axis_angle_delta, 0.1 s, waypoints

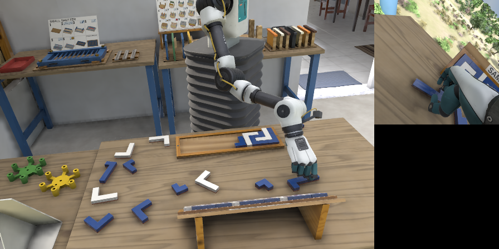R 546 -498 854, 0 1 -100, 76 -65 -1, 16, tips 18 25 107, 17 69 108, 6 43 74, -10 41 66, -21 39 59. Base. Camera 707 -1300 1536, -53 67 -52, 81 58 -8

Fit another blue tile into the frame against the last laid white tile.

position: 0.0 0.1 0.1; rotation: -0.48 0.00 0.88 0.6; gripper: 1.6; thumb: 0.0 0.0 0.0; index: 0.0 0.0 0.0; middle: 0.0 0.0 -0.1; ring: 0.0 0.0 0.0; little: 0.0 0.0 0.0
base: 0.0 0.0 0.0
